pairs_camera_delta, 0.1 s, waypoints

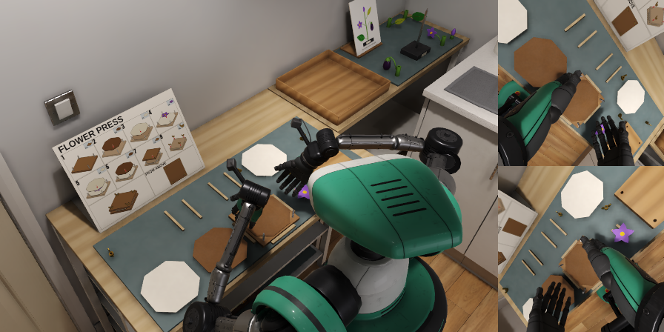R 70 62 1370, -76 65 5, 14 9 99, 29, tips 55 104 74, 27 143 97, 5 153 102, -17 142 101, -40 121 88. L 35 85 1347, 49 -17 85, 63 -60 -49, 30, tips 56 -104 74, 27 -143 97, 5 -153 102, -18 -145 98, -40 -121 88. Base. Camera 1173, 0 -70 -71

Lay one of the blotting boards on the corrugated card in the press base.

R: position x=-24 y=+16 z=-15 grip=-1 thumb thumb_x=+0 thumb_y=+0 thumb_z=+0 index index_x=+0 index_y=+0 index_z=+0 middle middle_x=+0 middle_y=+0 middle_z=+0 ring ring_x=+0 ring_y=+1 ring_z=-2 little little_x=+0 little_y=+1 little_z=-2 | L: position x=-22 y=+15 z=-12 grip=-1 thumb thumb_x=+0 thumb_y=+0 thumb_z=+0 index index_x=+0 index_y=+0 index_z=+0 middle middle_x=+0 middle_y=+1 middle_z=+1 ring ring_x=+0 ring_y=+0 ring_z=+0 little little_x=-1 little_y=-2 little_z=-3
